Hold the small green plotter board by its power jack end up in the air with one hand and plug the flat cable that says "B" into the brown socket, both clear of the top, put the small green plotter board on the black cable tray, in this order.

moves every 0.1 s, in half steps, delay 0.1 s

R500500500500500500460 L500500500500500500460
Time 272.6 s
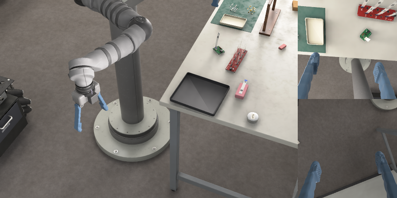C547 R436809512500600500568500574124e485754579 L581795687500600500449500414124e594749767

R491498503503500506460 L502502490499496501460
R477492508508500514460 L506504477499488504460
R455484516517500531500 L512510449497474508460
R429476524525502548460 L520514422497458514460
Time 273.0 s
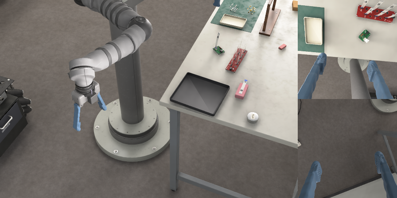C547 R434808513495600503568501574113e485754579 L581795685499600499452499412085e594749766

R423466536530502565460 L524522399495446518460
R433458543531502575460 L529526386494440520464
R461450549533500580470 L530532382493438518500
R487444552531500584500 L531538380493438518500
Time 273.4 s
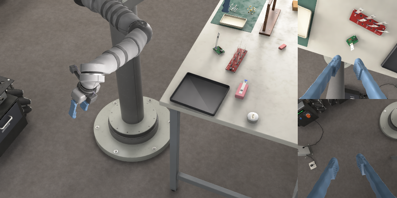C547 R422802519459589519565514574036e485759579 L586799668489599495482493402030e597753754

R506442555531498584500 L530544382493438518500
R518440555530498585500 L530548382493438518500e495562421
R525438554531500584500 L530554384493438518500
R533438549534504581500 L530560387491440517500
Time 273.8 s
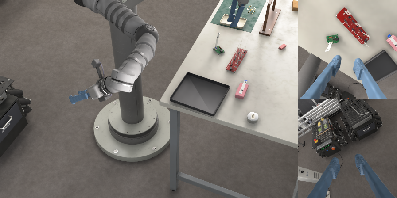C547 R422792528422555531553531579036e491770587 L591806647480597487519490402030e598762739

R543438544538506580500 L528566392493442515500
R552440539540508578500 L528570394493444515500
R559440535543510578500 L527572396493446515500
R563440531543512578500 L528576397493446515500
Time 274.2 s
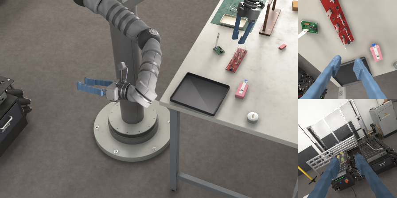C547 R428783535409513539541536584036e493779593 L596815631477595478548491413030e596772726

R566440531543512578500 L528578400493446515500
R567440529541512577500e490564530 L527582401494448514500
R575438528541518577500e487568532 L527582407493450513500
R587432524541524574500e481568532 L524580410494452511500
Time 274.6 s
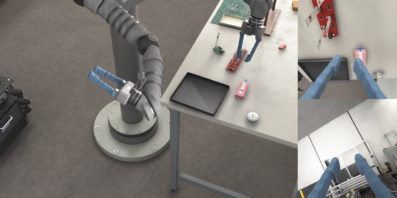C547 R439772540417462541530531590036e492789597 L600829614476591467574496433030e591781714

R603426520539534571500e470574526 L524568424494458508500
R620420517534542570500e461576523 L518552441496468507500
R626434520526550567500e449580519 L512532463496480504500
R628462526516554565500e433586517
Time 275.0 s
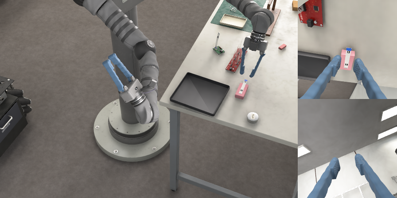C547 R459758544453420538535523591036e488800602 L604842599478589459589501454030e584788702

R623504537502554562500e415592513 L503504494499496499500
R615542547489550561500e390596507
R595562547484542552500e388584503
R572560539484532541500
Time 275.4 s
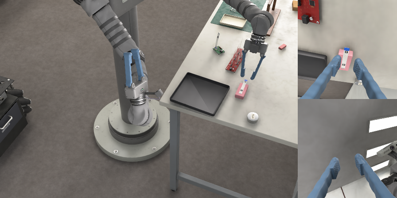C547 R479758551497411546550538578036e475815604 L605843598479588458590500457030e583789701

R542542526488520525500
R520520514493512513500
hold
R501500501
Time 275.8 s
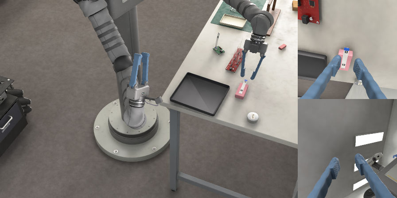C547 R487765555515415550552550569036e463823604 L605843598480588458590500457030e583789701

R500500500499500501500
hold
hold
L500504500
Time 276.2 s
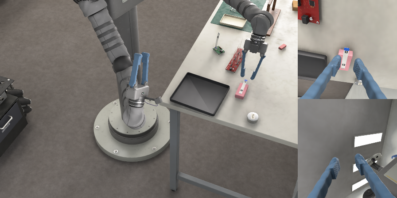C547 R487765555516415551552551569036e463823604 L605843598480588458590500457030e583789701

L500512503
L497524506
L497534508500502500500
L497538508
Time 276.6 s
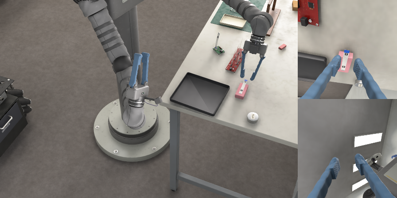C547 R487765555516415551552551569036e463823604 L605845598480588458590500457030e583790701

L498536507e489522503
L497528503
L499520501
hold
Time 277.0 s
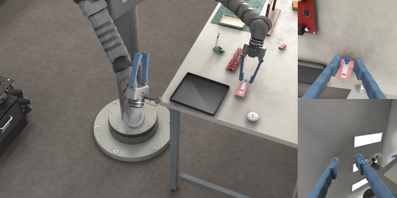C547 R487765555516415551552551569036e463823604 L604851599479588458590500456030e581793702

L501506501
hold
L500500500500500500479
hold
hold
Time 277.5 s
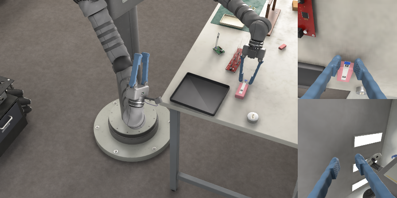C547 R487765555516415551552551569036e463823604 L604852600479588458590500456030e581794702

hold
hold
hold
hold
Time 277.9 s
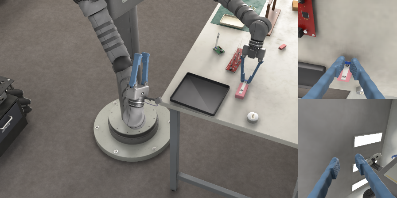C547 R487765555516415551552551569036e463823604 L604852600479588458590500456012e581794702

hold
L500494500
L501486501
L503472503
L503460503
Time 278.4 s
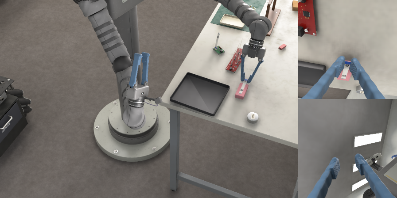C547 R487765555516415551552551569036e463823604 L604851600479588458590500456012e581793702

L501450504
L501446504
L501444504
L501444504
